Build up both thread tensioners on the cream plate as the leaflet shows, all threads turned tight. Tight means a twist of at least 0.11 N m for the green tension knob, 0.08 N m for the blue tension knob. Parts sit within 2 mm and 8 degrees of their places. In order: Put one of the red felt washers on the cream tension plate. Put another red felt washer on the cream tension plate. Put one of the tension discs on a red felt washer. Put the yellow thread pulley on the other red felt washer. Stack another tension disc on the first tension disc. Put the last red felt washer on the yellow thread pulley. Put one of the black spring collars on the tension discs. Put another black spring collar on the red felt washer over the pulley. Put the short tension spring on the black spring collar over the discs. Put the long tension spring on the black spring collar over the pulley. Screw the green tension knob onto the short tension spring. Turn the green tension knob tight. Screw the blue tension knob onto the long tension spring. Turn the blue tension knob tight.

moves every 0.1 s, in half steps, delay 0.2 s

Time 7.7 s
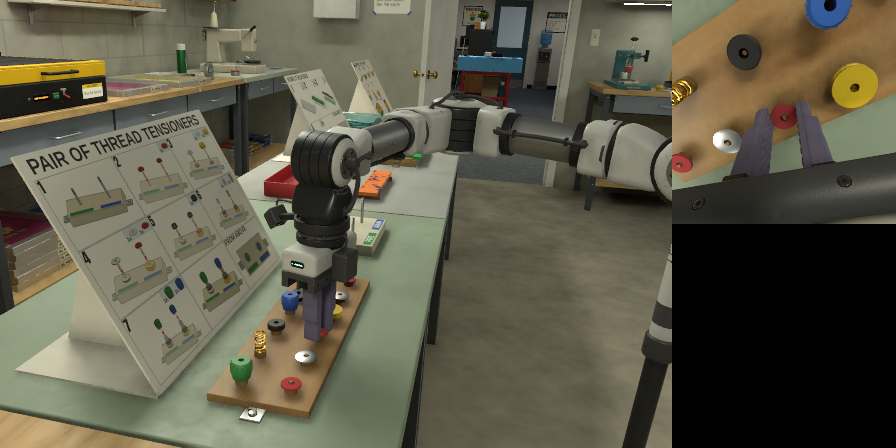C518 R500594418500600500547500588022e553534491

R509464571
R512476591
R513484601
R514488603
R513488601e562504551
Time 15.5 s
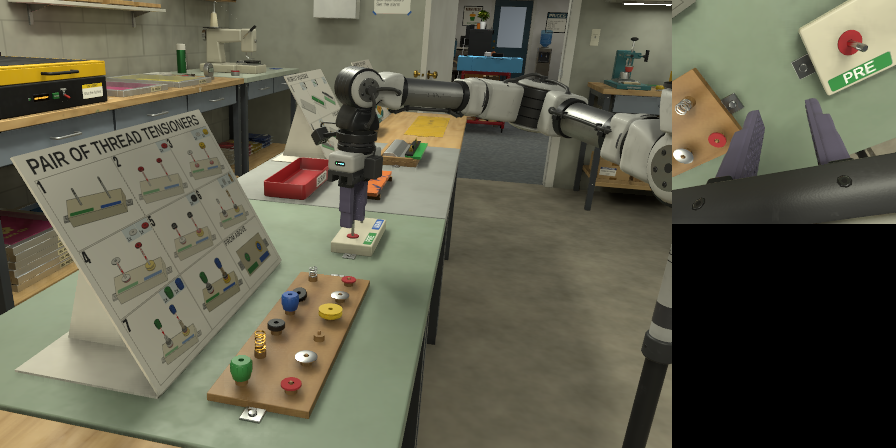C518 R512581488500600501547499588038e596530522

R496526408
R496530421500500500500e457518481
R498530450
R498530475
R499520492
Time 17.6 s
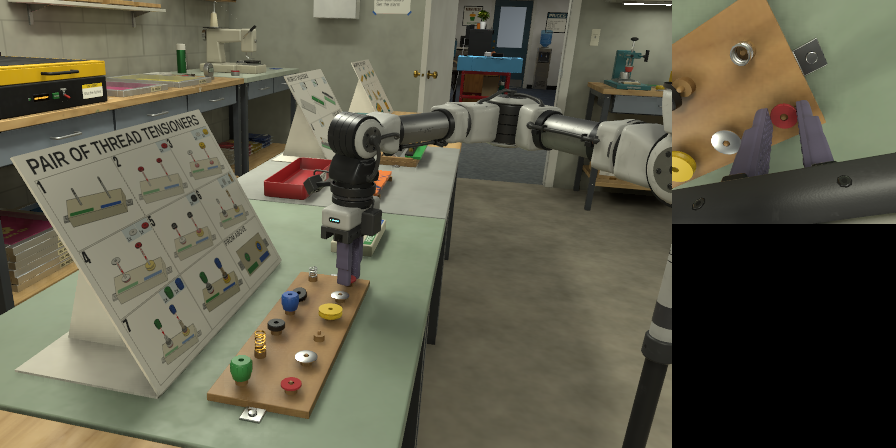C518 R510596462500600501547499588023e582536516

hold
R500490500
R501478502
R502464518
R505456540
R509458569
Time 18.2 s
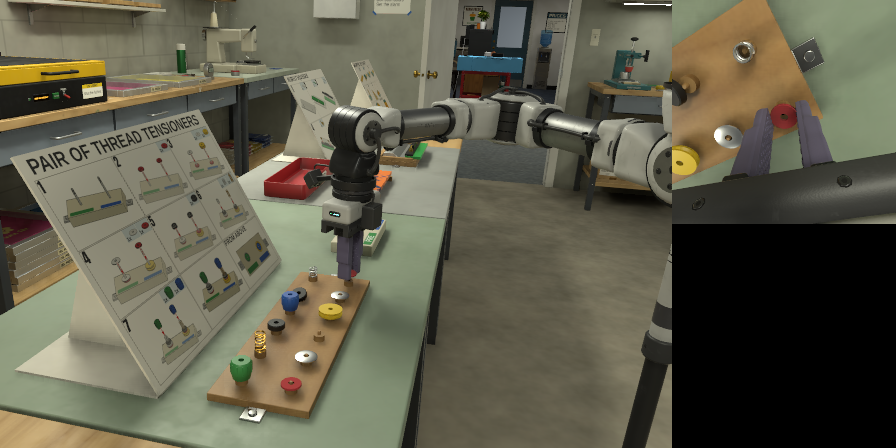C518 R510592463500600501547499588022e582535516

R509468590
R509476600
R511480602
R511480602
R510480602
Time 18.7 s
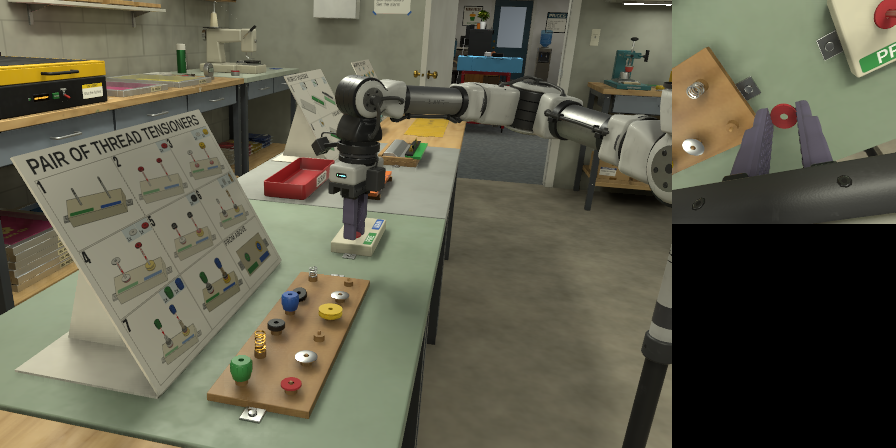C518 R513583485500600501547500588022e593531521

R510480602
R511480602
R511480602
R510482602
R510488596
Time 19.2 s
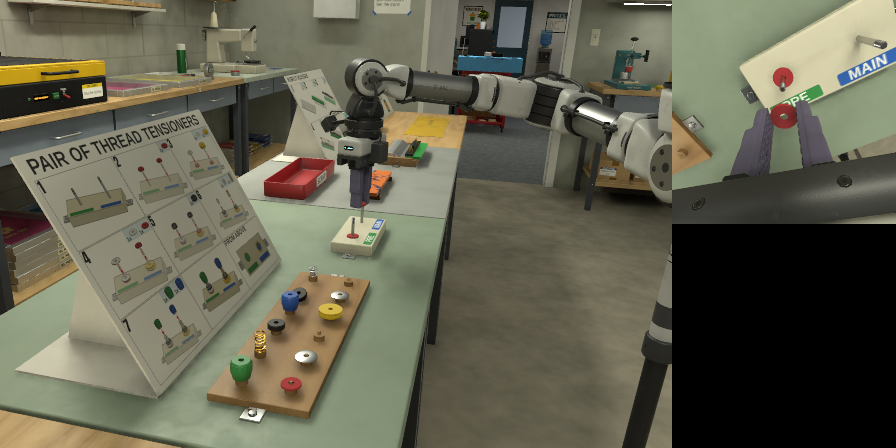C518 R516578513500600500547500588022e604529524

R510498585
R505516553
R501528521
R499522504
R500508500501500502500
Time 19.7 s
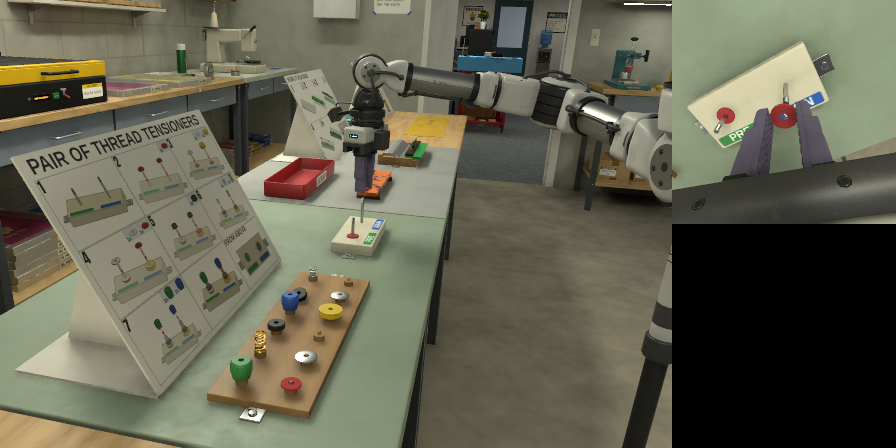C518 R518578533501600500548499588022e607528525

R500500500
hold
hold
R500502500
R500504500
R500508500
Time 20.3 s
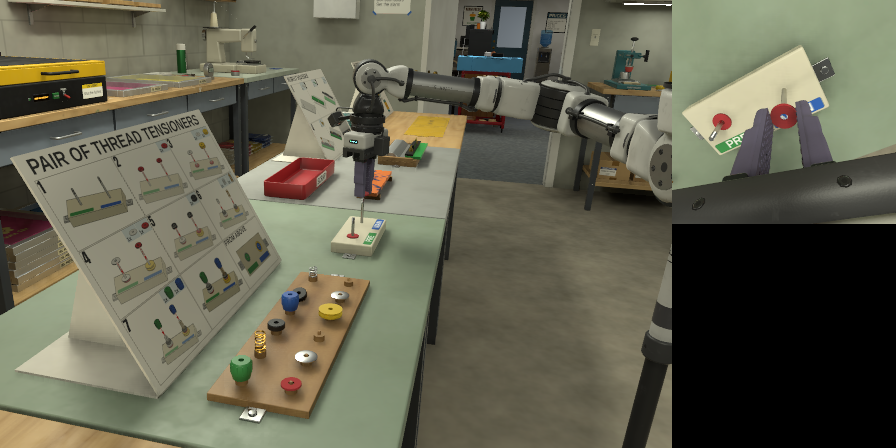C518 R518580533500600501548499588022e608530525

R500510500
R500510500
R500510500
R500512500
R500512500
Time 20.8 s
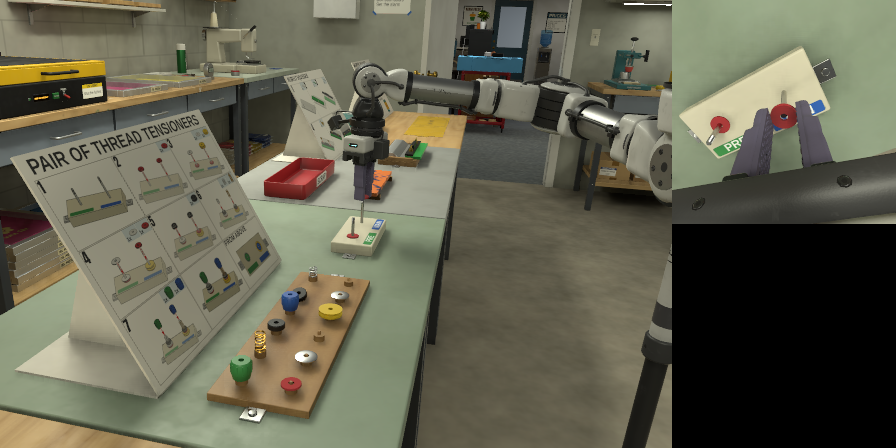C518 R518582533500600501547499588022e608531525

R500510500
R500510500
R500510500
R500510500
R500510500
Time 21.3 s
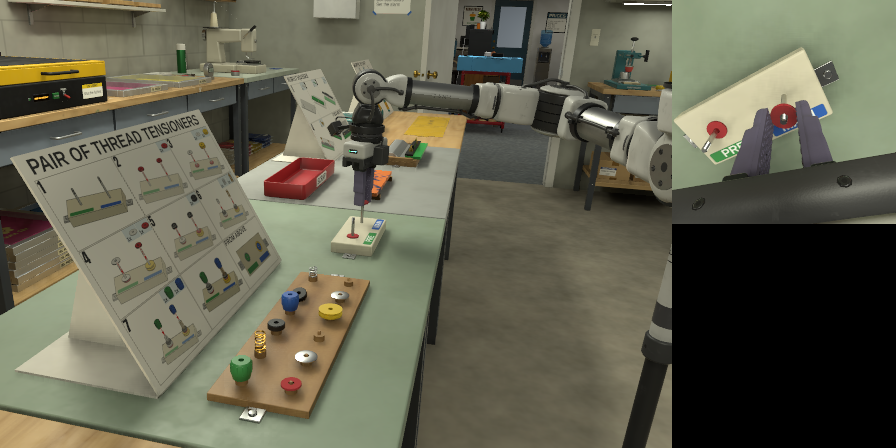C518 R518585533500600501547499588022e608532526

R500512500
R501512502
R501510502
R500510500
R500512500
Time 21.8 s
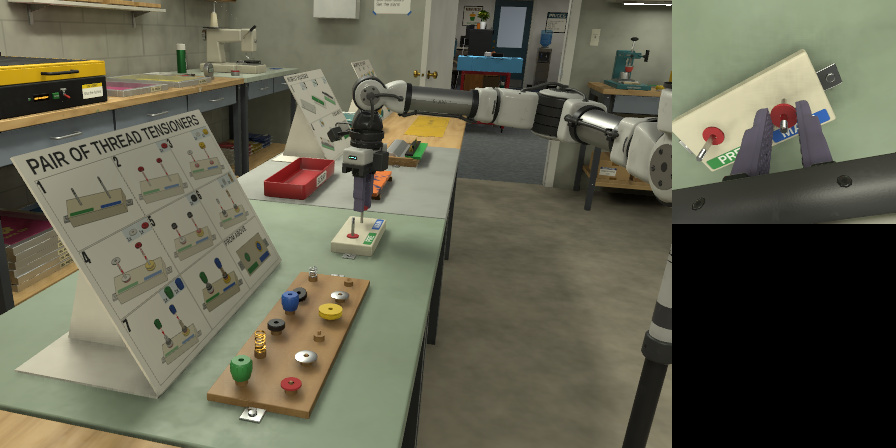C518 R518588533500600501547499588022e608534526

R500512500
R500510500
R500510500
R500510500
R500510500
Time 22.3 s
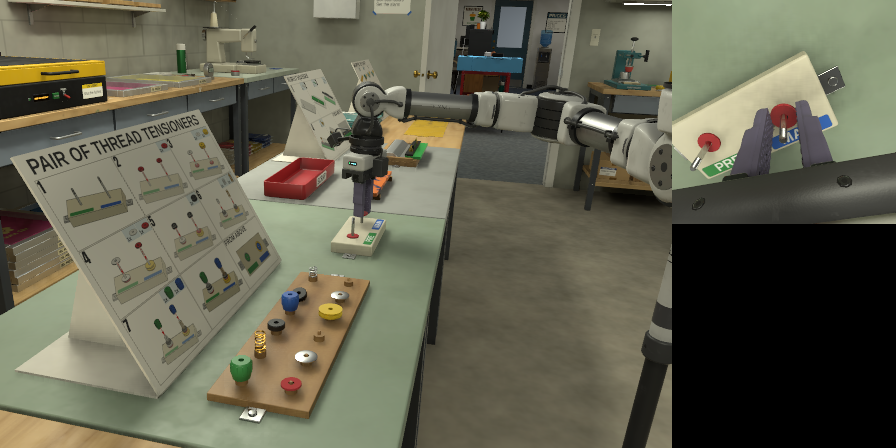C518 R518591533500600501547499588022e608535526

R501510502
R501512502
R501510502500500500510
R500498500
hold
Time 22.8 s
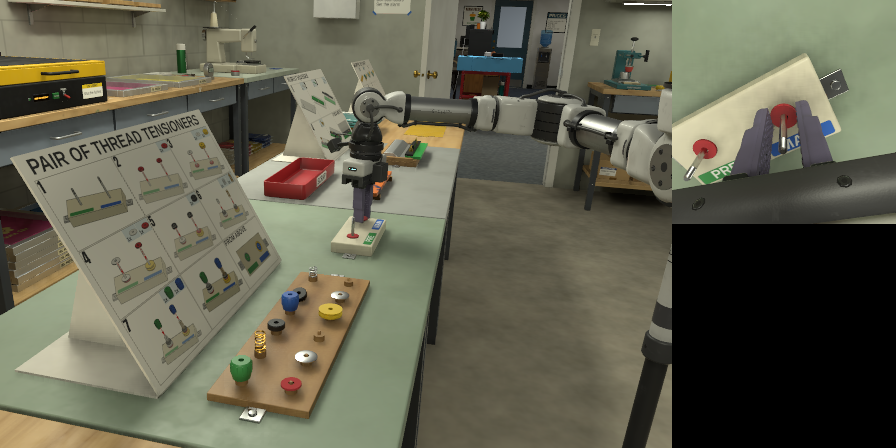C518 R518594533500600501547500588022e608537526

hold
hold
hold
hold
R500470500500500500510
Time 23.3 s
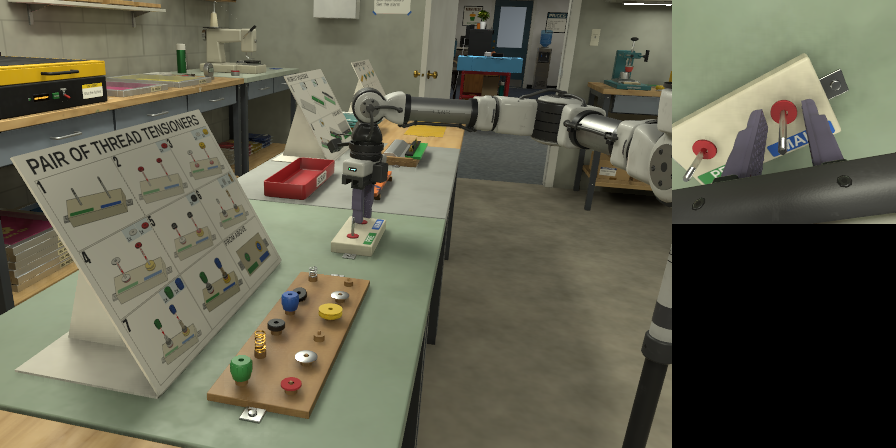C518 R518593533500600501547500588032e608536526

R499438496
R497420480
R497422459
R493448429
R489480405
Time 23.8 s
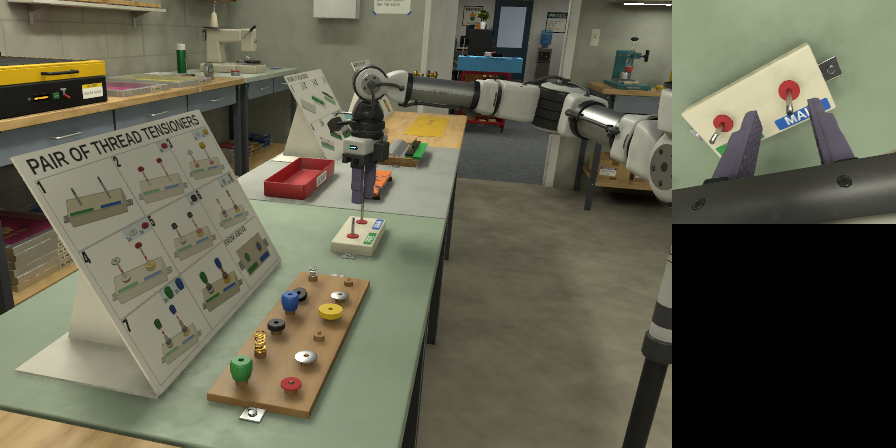C518 R518580531500600501548500588042e608531525

R485502395
R487514394
R487518394
R487518394
R487518393
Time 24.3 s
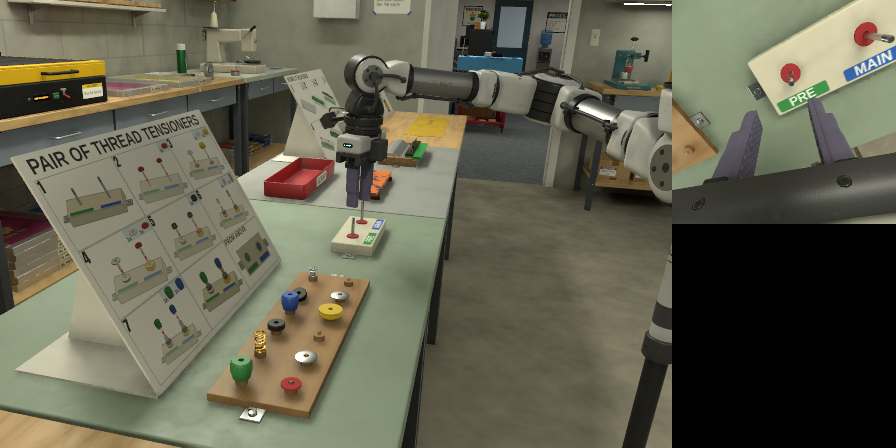C518 R515577505499600501548499588042e603527524

R487518393
R487518394497500499500
R487518394
R485518395e437508471
R485518395e433512466
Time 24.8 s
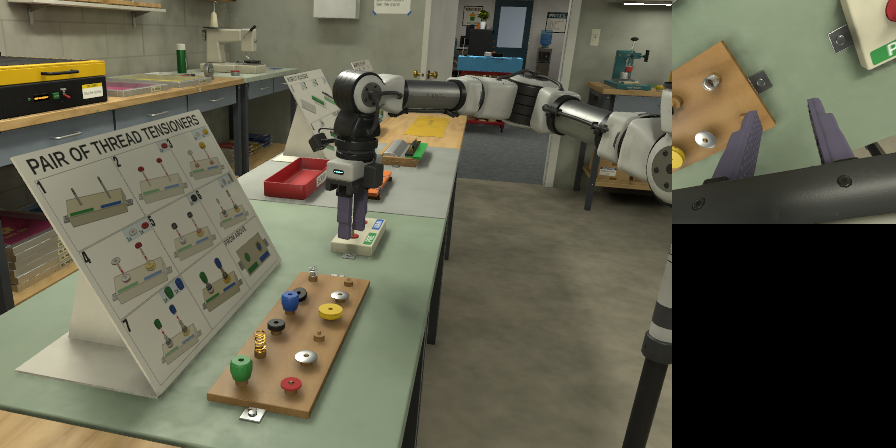C518 R511582476500600501548499588042e591528520

R487522401
R489526413
R493530443
R497532472
R499520490
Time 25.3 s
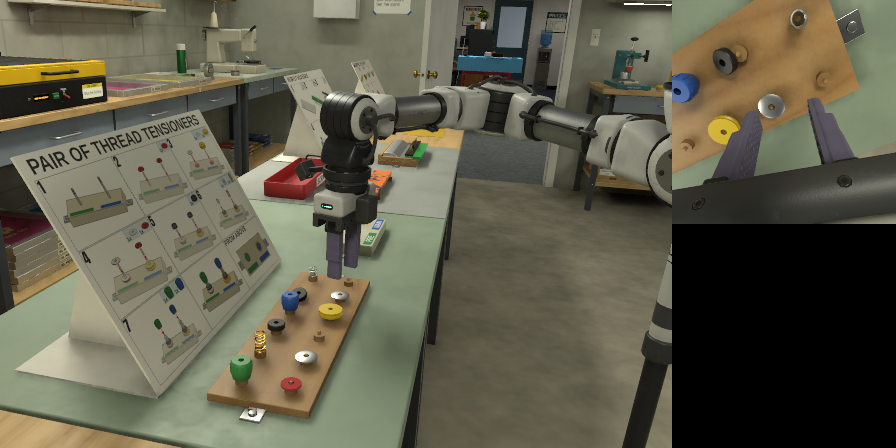C518 R507588450500600501547499588042e574530511

R499506498
hold
hold
R498512501
R498524501
R500520500
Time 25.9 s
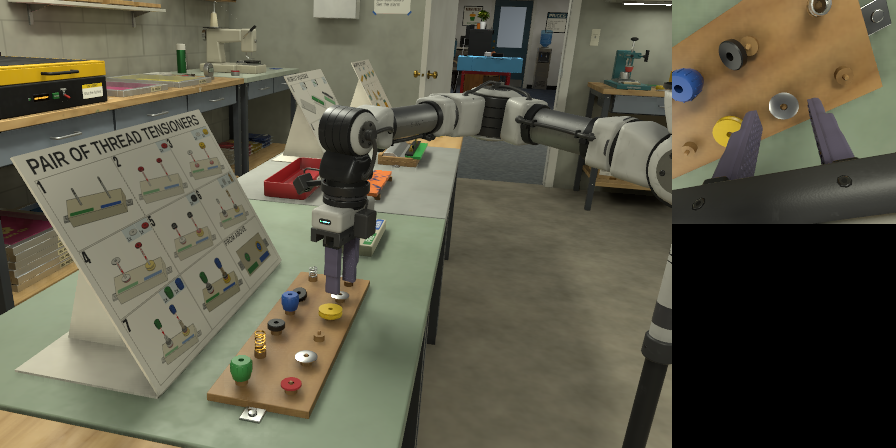C518 R507592447500600500547500588042e572532510

R500510500
hold
R500502500
R500500500502500499477
hold
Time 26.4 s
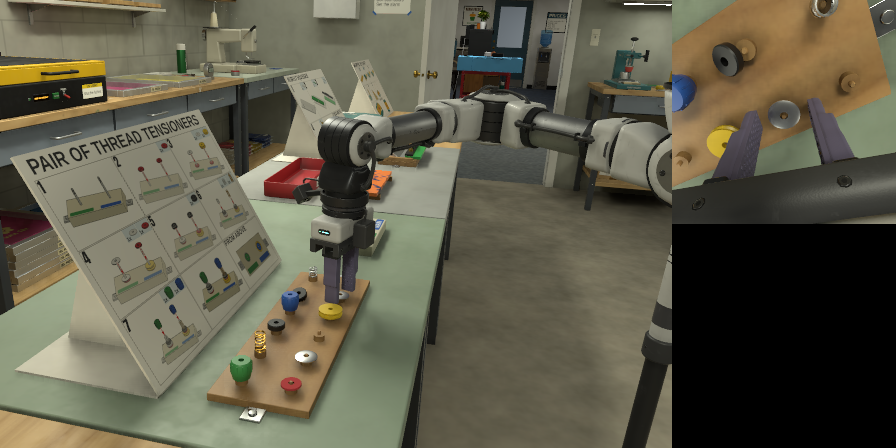C518 R507595447500600500547500588042e572534510

R500500500500500500500
hold
hold
hold
hold
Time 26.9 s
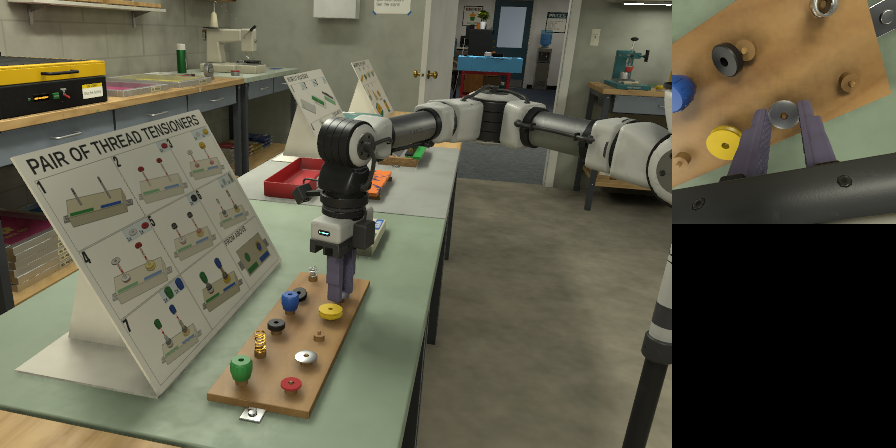C518 R507596447500600501547499588025e572534510

hold
R500490500
R501478504
R503464522
R505454545
R506458574
R508470597
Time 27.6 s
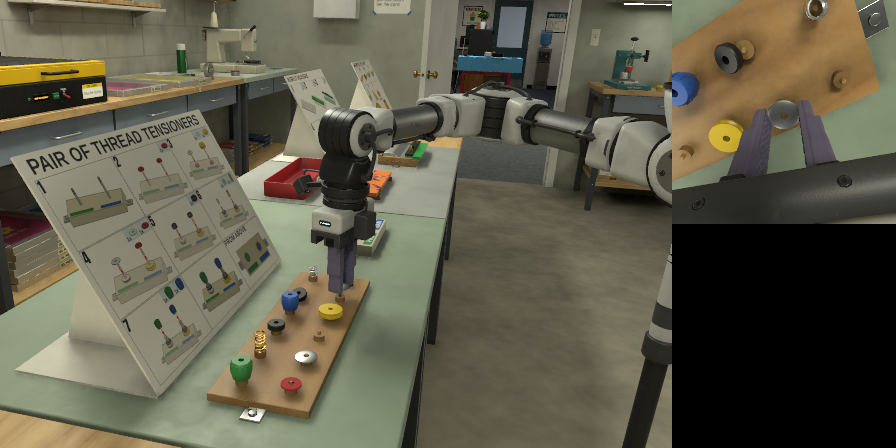C518 R507590451500600501547500588025e575530512

R509478607
R510480609
R512480608
R511480606
R509482607
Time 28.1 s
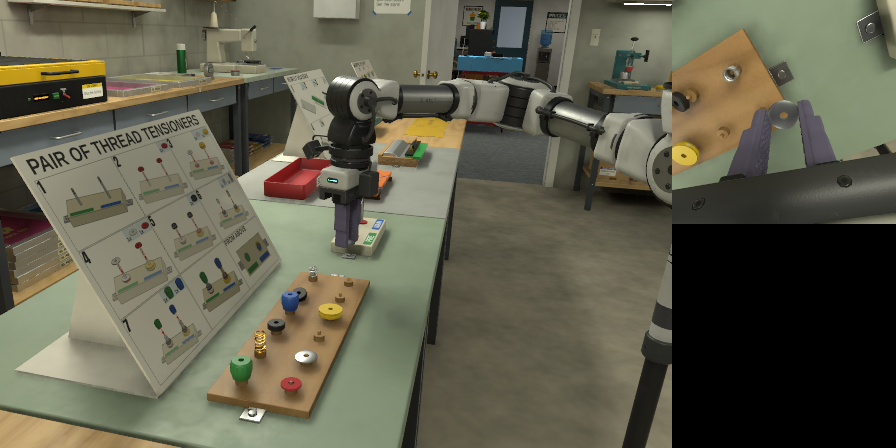C518 R509583475500600500547500588025e588528519

R510486609
R510494602
R508504590
R505522558
R502534525
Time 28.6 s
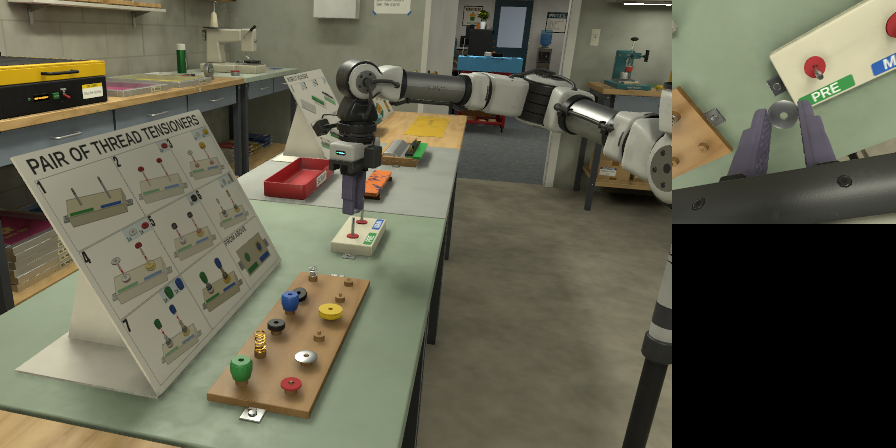C518 R512579504500600500548500588025e600528523

R499524504
hold
hold
R500500500
hold
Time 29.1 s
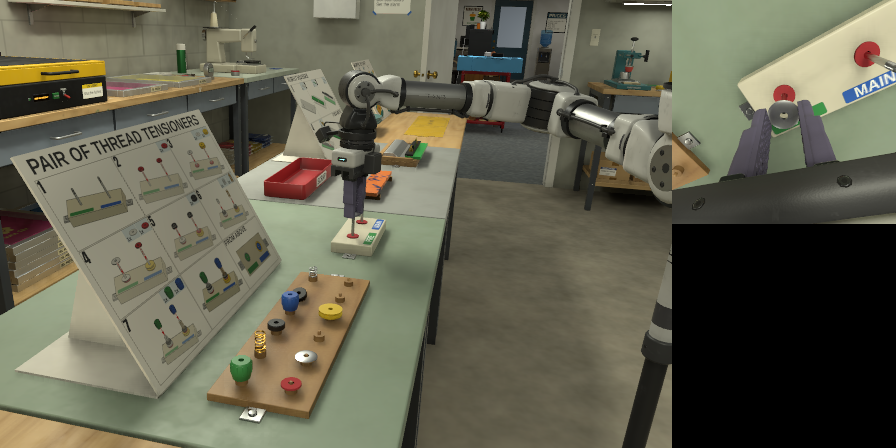C518 R513584511500600501548499588025e602530524

R500502500
R500504500
R500508500
R500510500
R500512500
R498512501
R498510501
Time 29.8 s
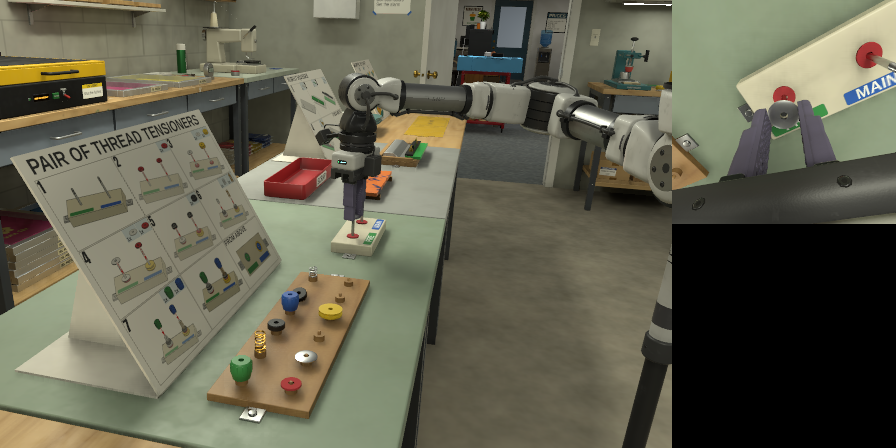C518 R513586511500600501547499588025e602531524

R500510500
R500510500
R500510500
R500512500
R500512500
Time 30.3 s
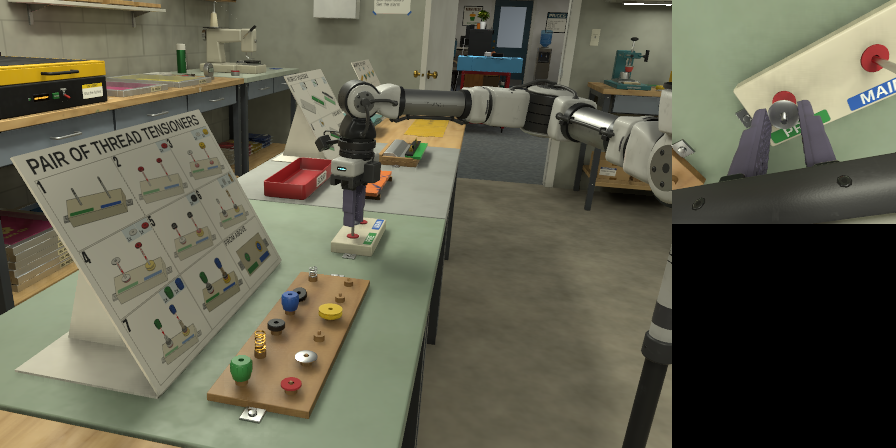C518 R513588511500600501547499588025e602532524

R500510500
R500510500
R500512500
R501512502
R501510502
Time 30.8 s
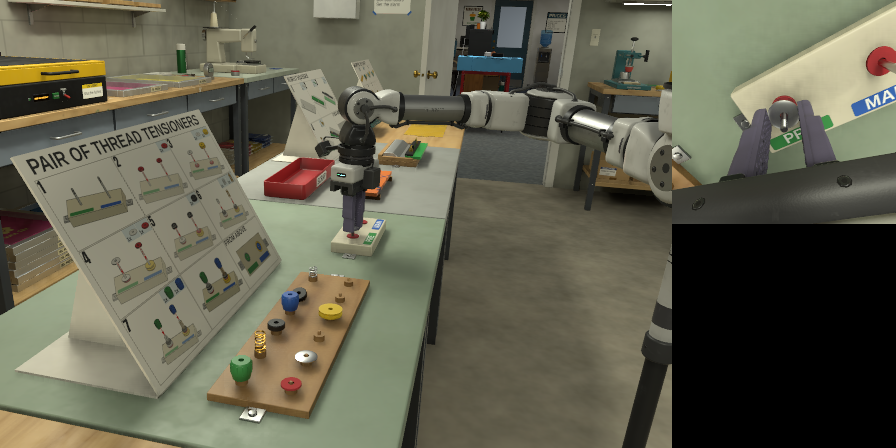C518 R513591511500600501547499588025e602534524

R500510500501500502511
hold
R500502500500500500500
hold
hold
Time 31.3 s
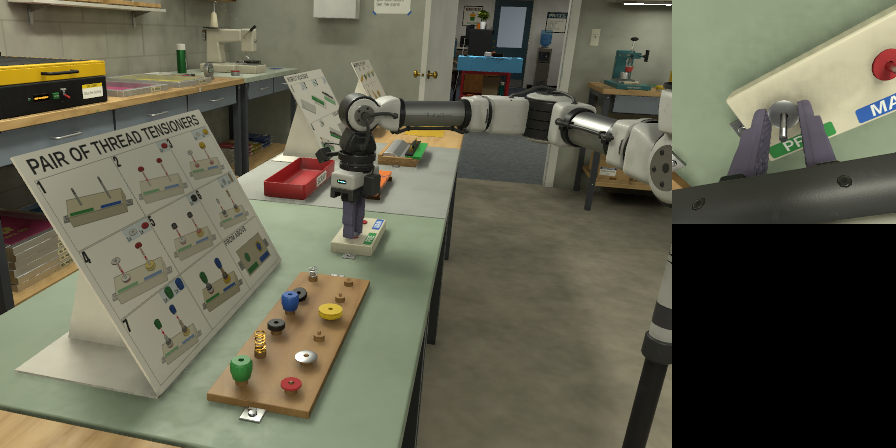C518 R513594511500600501547499588026e602535524

hold
R500470500500500500512
R500440494
R497432465
R492444433e476478491
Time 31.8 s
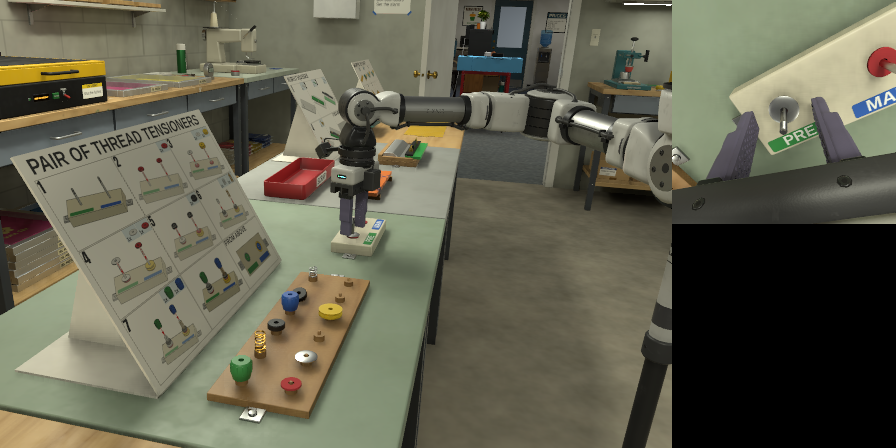C518 R513587511500600501547499588048e602532524

R488468409
R489492398
R489504394
R489510394
R487512394
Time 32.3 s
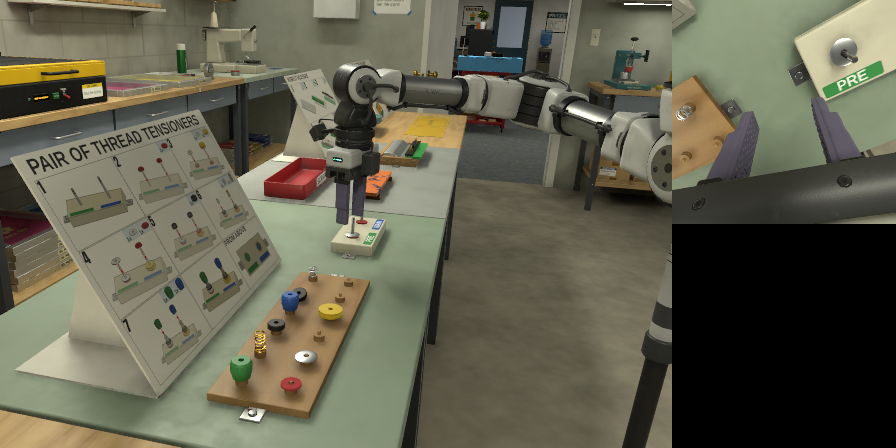C518 R510580490500600501548499588048e596528522

R487512393
R487512393
R487512394
R489512394
R489514394
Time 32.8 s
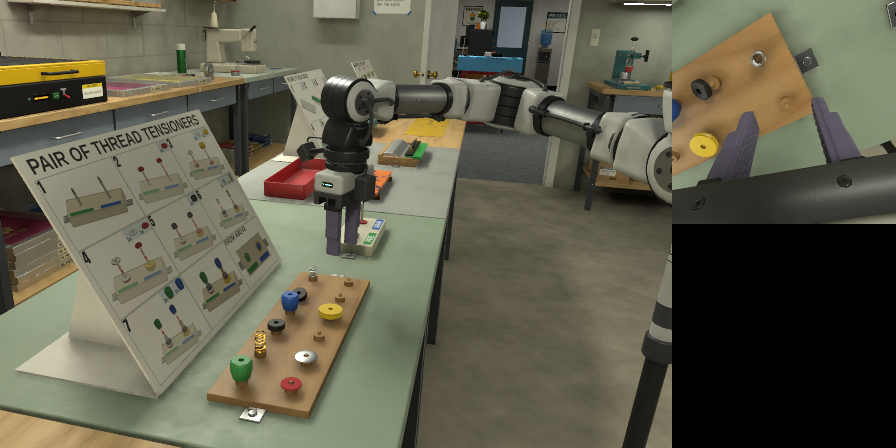C518 R507583461500600501548499588048e581528515

R487518401
R489522413497500499500
R493526443
R497530472
R499520490
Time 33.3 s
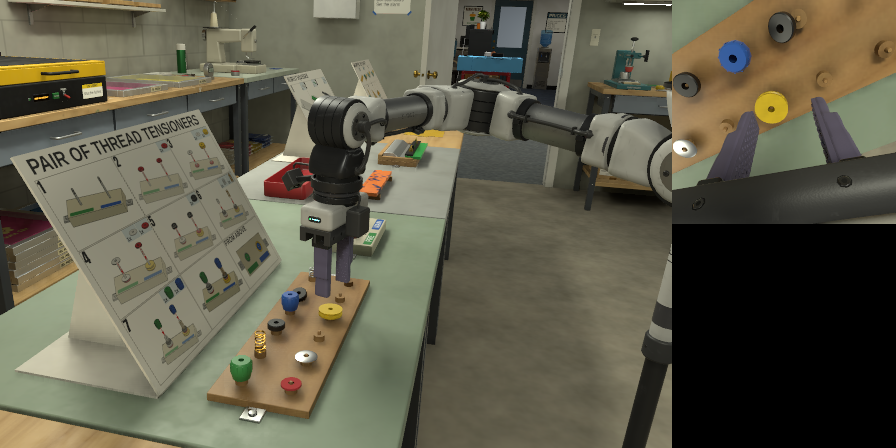C518 R504588435500600501547499588048e564529503

hold
R500500500
hold
R500502500
R498512501
R499522503
R499520503
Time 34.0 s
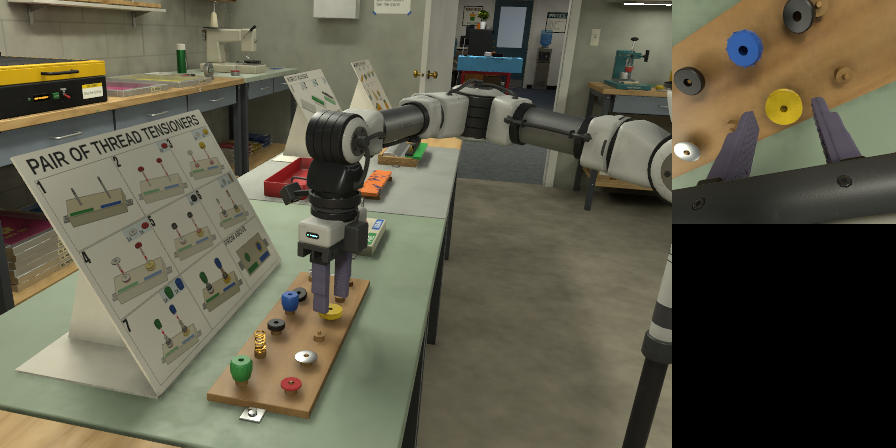C518 R503592433500600500547500588048e562531501

R500510500
hold
hold
R500502500500500500477
hold
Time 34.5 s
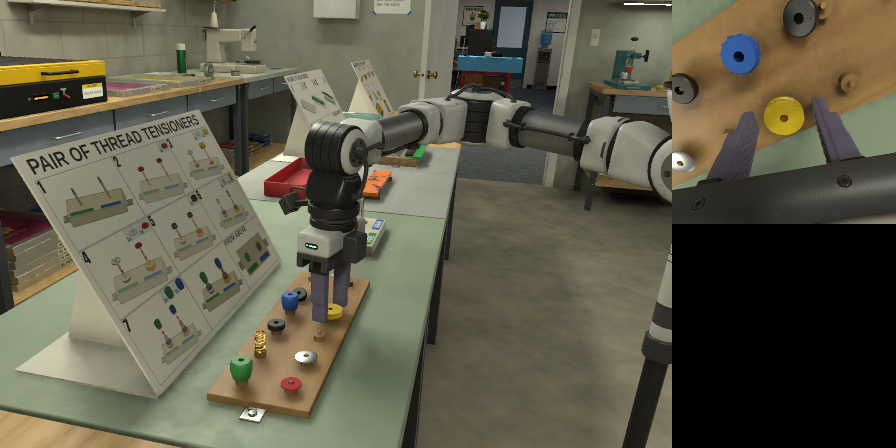C518 R503595433500600500547500588048e562533501

R500500500
hold
hold
hold
hold
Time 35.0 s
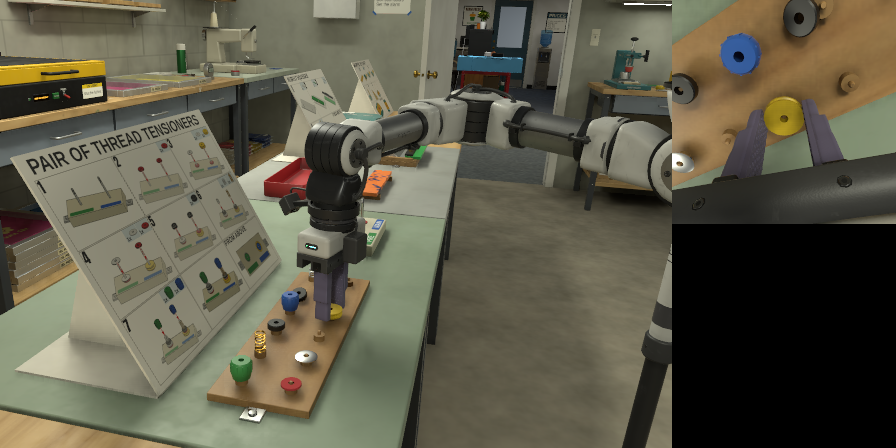C518 R503595433500600500547500588032e562533501

hold
R500490500
R501478504
R506464523
R507456546
R511462575e547486539
R514474597e558496546
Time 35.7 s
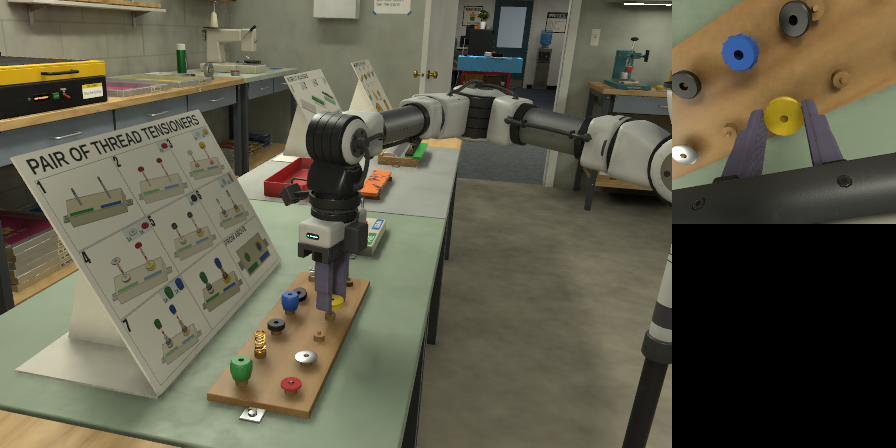C518 R504591435500600500547500588032e563531503

R515482607e567498549
R516484609502500499500e568496544
R516484609
R514484609
R514486609
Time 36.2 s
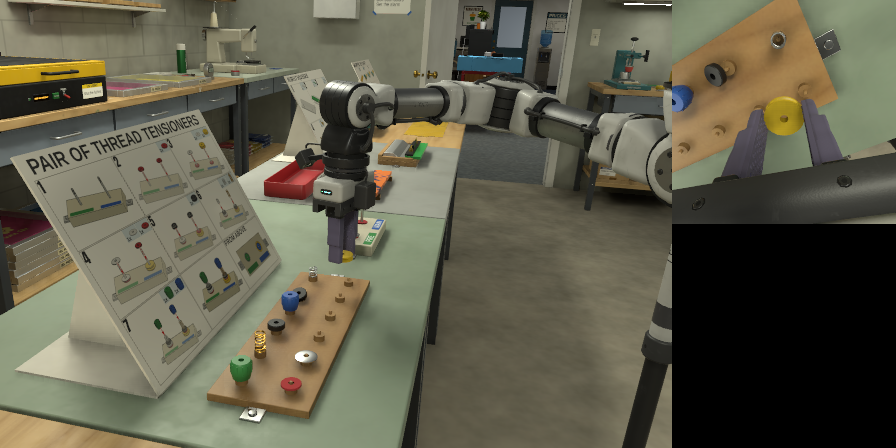C518 R507583460500600500547500588032e579529514

R516486609
R516486609
R516484609
R515484607501500502500
R515484607
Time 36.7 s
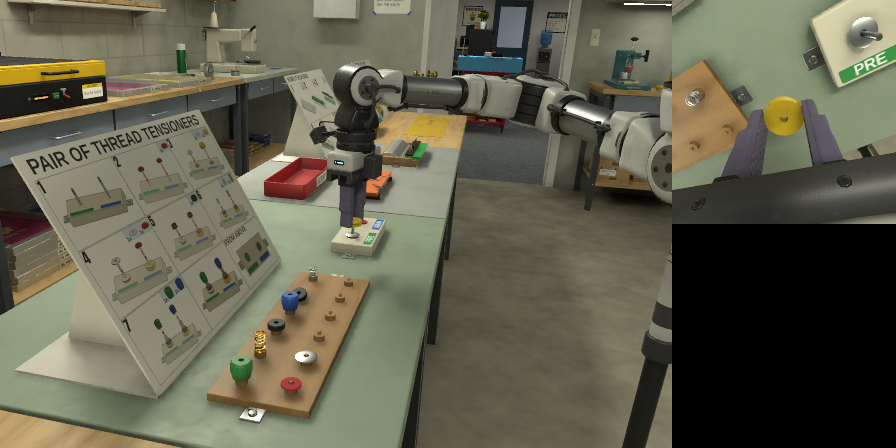C518 R512579490500600500547500588032e596528522

R516486609
R515488607
R514492603
R513500593
R508518561
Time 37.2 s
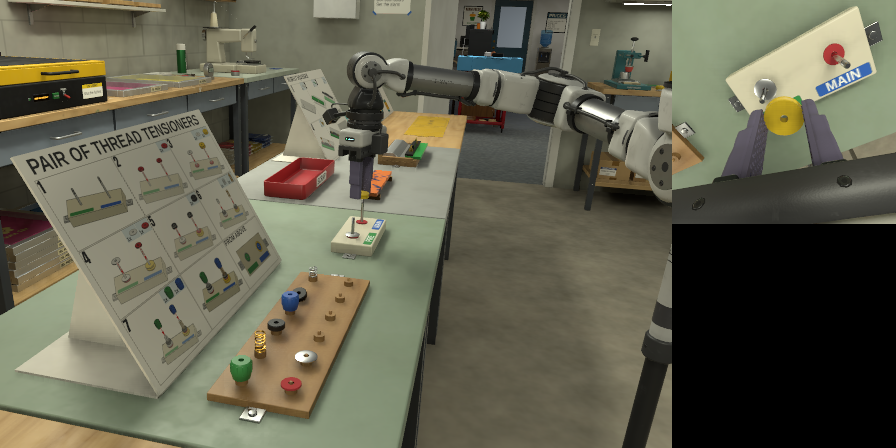C518 R516575520500600500547500588032e606527525

R503530527
R500522506
R500508500
hold
hold
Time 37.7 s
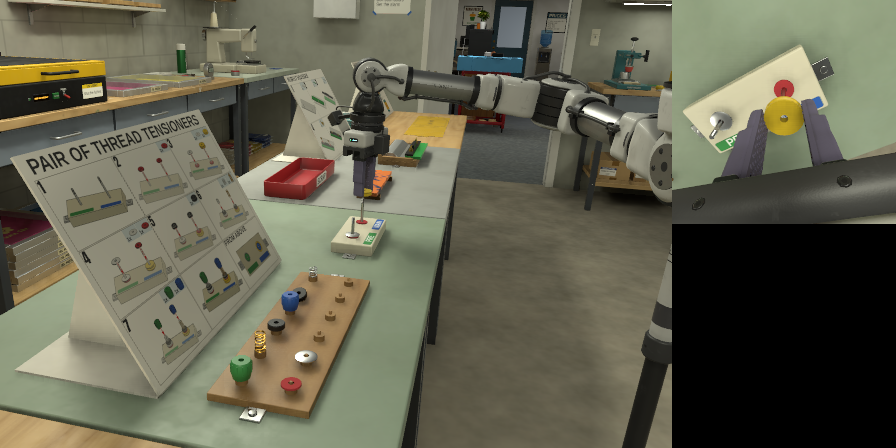C518 R518579534500600500547500588032e608529525

R499502498
R499504498
R499506498
R500508500
R500510500
R500512500
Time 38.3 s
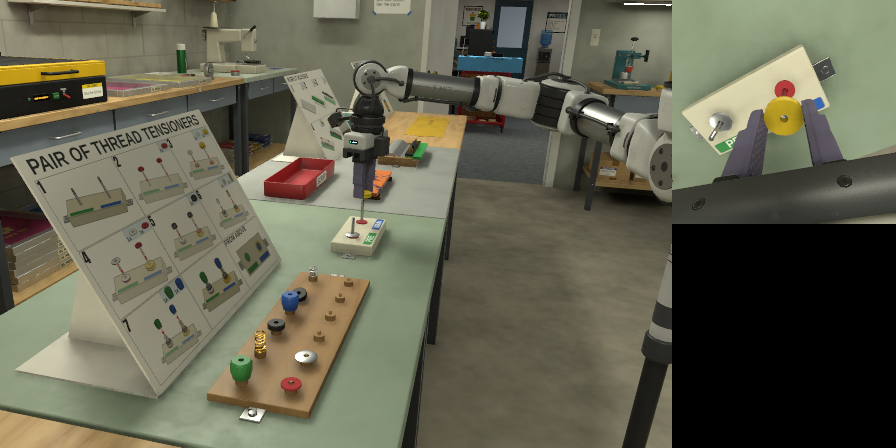C518 R518580533500600500547500588032e608530525

R500512500
R500510500
R500510500
R500512500
R500512500
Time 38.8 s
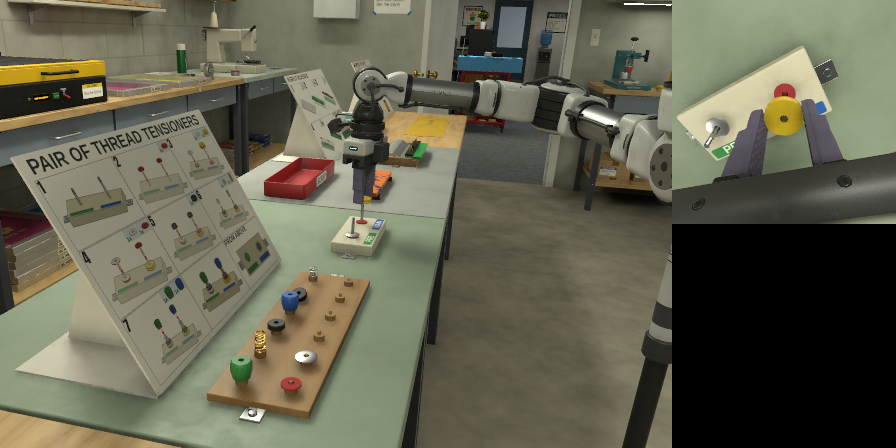C518 R518583533500600500547500588032e608531526

R500512500
R501512502
R501512502
R500510500
R500510500
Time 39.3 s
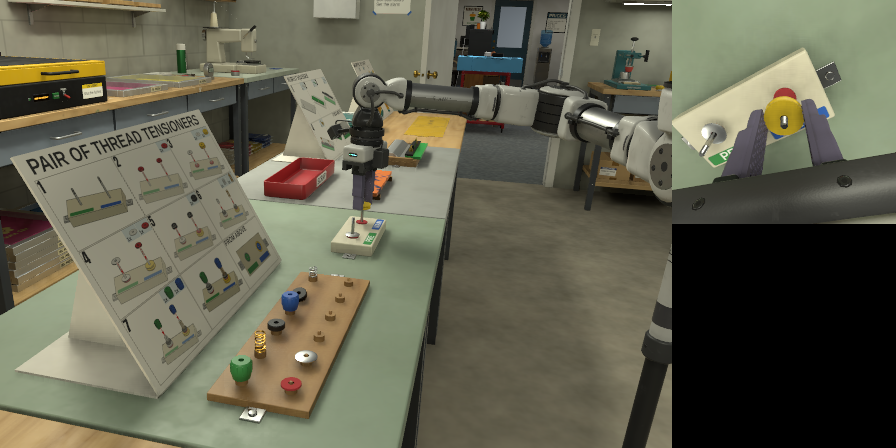C518 R518586533500600500547500588032e608533526

R500512500
R500512500
R500510500
R500510500
R500512500
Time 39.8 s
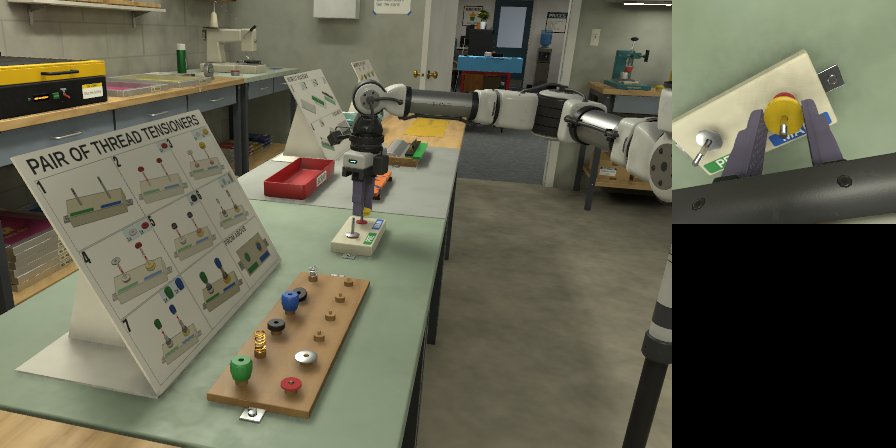C518 R518590533500600500547500588032e608534526

R500512500
R500512500
R500512500
R500508500500500500510
hold
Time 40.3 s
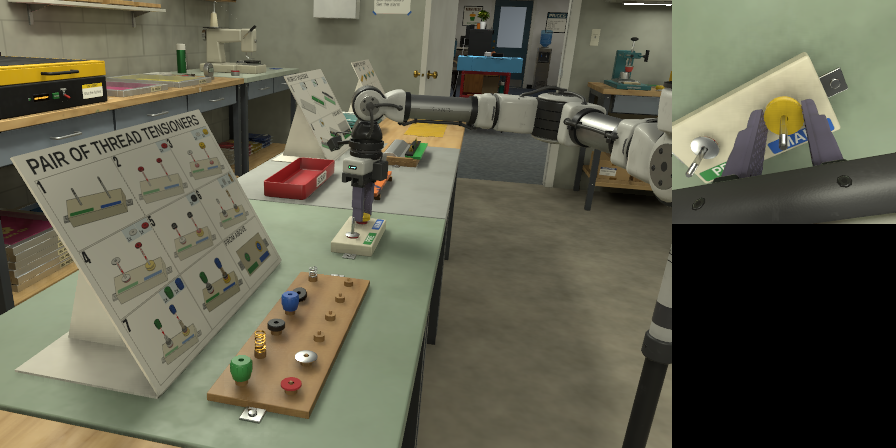C518 R518593533500600500547500588032e608536526

hold
hold
hold
hold
hold
